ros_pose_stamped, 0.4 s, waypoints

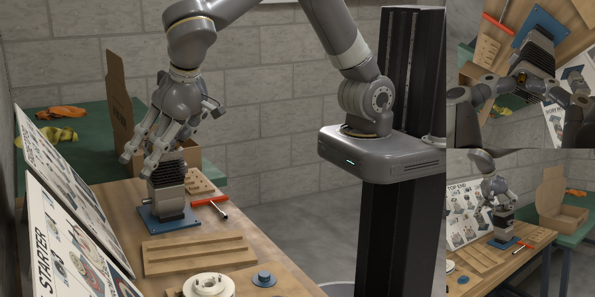R 622 82 1038, 0 -42 -91, 87 45 -20, 12, tips 0 -19 157, 30 124 157, 0 17 160, -30 122 159. Base. Camera 898 1036 1364, -35 -88 -33, -92 38 -2
pose: {position: {x: 0.6215, y: 0.0818, z: 1.0383}, orientation: {x: 0.492, y: 0.843, z: -0.186, w: 0.111}}
gripper: {position: 0.0123}
thumb: {thumb_x: 0.0000, thumb_y: -0.0187, thumb_z: 0.1574}
index: {index_x: 0.0303, index_y: 0.1244, index_z: 0.1568}
middle: {middle_x: 0.0000, middle_y: 0.0169, middle_z: 0.1601}
ring: {ring_x: -0.0303, ring_y: 0.1224, ring_z: 0.1591}
base: {forward: 0.0000, left: 0.0000, turn_left: 0.000}

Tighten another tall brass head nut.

pose: {position: {x: 0.6216, y: 0.0817, z: 1.0386}, orientation: {x: 0.493, y: 0.843, z: -0.186, w: 0.111}}
gripper: {position: 0.0030}
thumb: {thumb_x: 0.0000, thumb_y: -0.0147, thumb_z: 0.1584}
index: {index_x: 0.0303, index_y: 0.1245, index_z: 0.1567}
middle: {middle_x: 0.0000, middle_y: 0.0119, middle_z: 0.1601}
ring: {ring_x: -0.0303, ring_y: 0.1244, ring_z: 0.1571}
base: {forward: -0.0001, left: 0.0000, turn_left: 0.000}
